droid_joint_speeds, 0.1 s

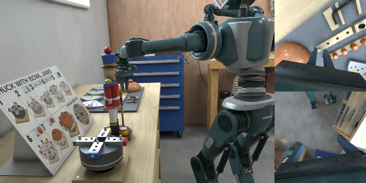R joints 116 34 -90 104 -66 98 -108, 402 -108 283, 0 0 -100, 0 100 0, 110. L joints 79 78 -88 89 87 -81 28, 429 491 54, 0 1 -100, -28 96 1, 20. Torso joints 409. Base. Camera -874 932 403, 90 -36 -26, -38 -92 -6

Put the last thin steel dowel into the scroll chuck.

[0.00, 0.00, 0.00, 0.00, 0.00, 0.00, 0.00, 0.00, -0.08, -0.04, -0.03, -0.03, -0.02, 0.10, 0.02, 0.81, 0.000, 0.000, 0.000, 0.00]
